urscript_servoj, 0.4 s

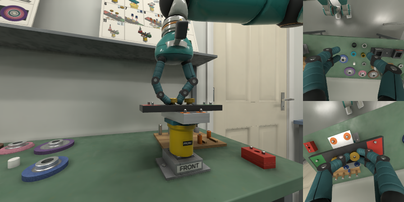R joints 128 74 -79 121 114 -89 3, 402 -154 166, 1 1 -100, 30 95 1, 13, tips 0 -15 145, 12 16 146, -12 15 146. L joints 144 90 -82 131 129 -96 -19, 320 210 234, 0 -1 -100, 4 100 -1, 64, tips 0 41 145, 12 -40 147, -12 -40 147. Torso joints 408. Base. Head -18 0. Camera 185 -28 160, 95 -31 0, -31 -95 0
servoj([2.2321, 1.2874, -1.3838, 2.1172, 1.9874, -1.5607, 0.0503]) # right
rq_move(228) # right
set_thumb([0.000, -0.015, 0.145]) # right
set_index([0.012, 0.016, 0.146]) # right
set_middle([-0.012, 0.015, 0.146]) # right
servoj([2.5123, 1.5694, -1.4265, 2.2860, 2.2481, -1.6677, -0.3315]) # left
rq_move(126) # left
set_thumb([0.000, 0.041, 0.145]) # left
set_index([0.012, -0.040, 0.147]) # left
set_middle([-0.012, -0.040, 0.147]) # left
set_torso([0.408])
set_base([0.000, 0.000, 0.0000])
set_head([-0.3148, 0.0012])

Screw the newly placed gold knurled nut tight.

servoj([2.3114, 1.2921, -1.4811, 2.1242, 2.0072, -1.5116, 0.9310]) # right
rq_move(255) # right
set_thumb([0.000, 0.012, 0.130]) # right
set_index([0.012, -0.006, 0.137]) # right
set_middle([-0.012, -0.006, 0.136]) # right
servoj([2.5115, 1.5683, -1.4272, 2.2858, 2.2474, -1.6671, -0.3313]) # left
set_index([0.012, -0.039, 0.147]) # left
set_middle([-0.012, -0.039, 0.147]) # left
set_base([0.000, 0.000, 0.0002])
set_head([-0.3132, 0.0012])
